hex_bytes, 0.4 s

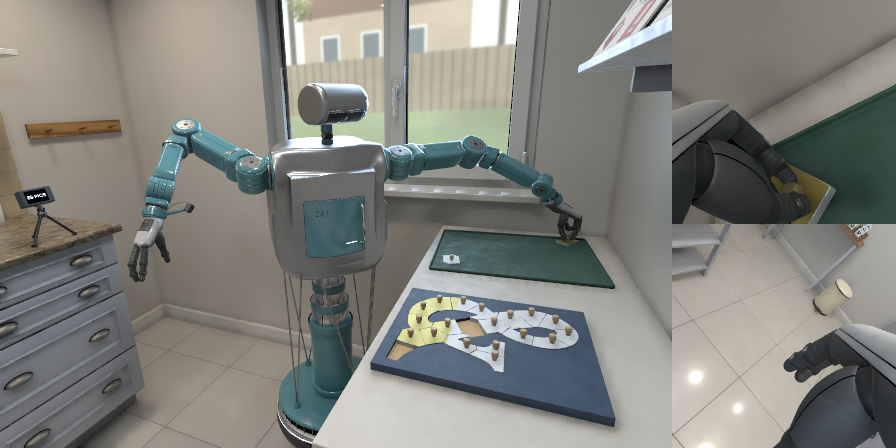R -524 405 1017, -1 100 5, -23 5 -97, 96, tips 15 -12 123, 21 106 124, 4 106 125. L 831 493 1376, 0 100 0, -100 0 0, 2, tips 15 -35 125, 16 -60 125, 6 -44 74. Base. Camera 527, -1 28 96, 100 4 0

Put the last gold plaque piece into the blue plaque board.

8008008008008008000008008008008008008008008008008027FD7A3800800800FFF8067EB7FF8058157FE8017FD7D2800800800
